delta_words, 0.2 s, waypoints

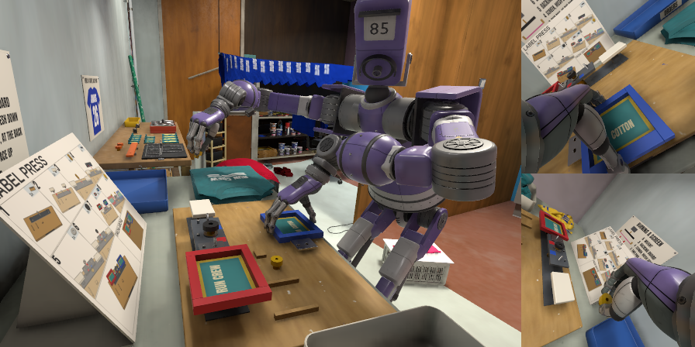R -177 190 855, -30 94 -17, -41 -29 -87, 17, tips 14 28 124, 24 60 125, 6 60 125, -10 43 56. L 91 352 720, 1 100 0, 95 -1 31, 96, tips 16 20 119, 21 -111 121, 4 -110 123, -13 -110 120. Base. Camera 390, 1 29 96, 100 -3 0

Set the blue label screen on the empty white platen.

R up 1 near 1 tipaway 0 close 14t501521493i498492497m499488495r500499501 L left 10 up 30 tipleft 1t499482504i500513504m500507501r501503501 B500500500
